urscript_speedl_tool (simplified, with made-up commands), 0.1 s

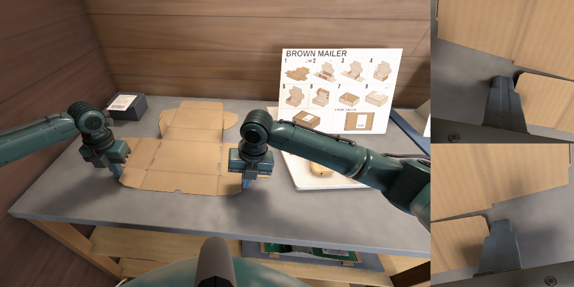R 89 464 326, -1 100 1, 100 1 -10, 0. L -297 464 364, 0 100 1, 100 0 -6, 0. Base. Head 0 43. Camera 476, 0 68 73, 100 0 0

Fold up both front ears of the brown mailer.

right: speedl(in_tool([0.000, -0.020, -0.034, 0.64, -0.02, 0.00]), a=5)
right: rq_move(254)
left: speedl(in_tool([0.001, 0.022, -0.035, -0.63, -0.01, 0.00]), a=5)
left: rq_move(255)
set_base([0.000, 0.000, 0.00])
set_head([0.00, 0.00])
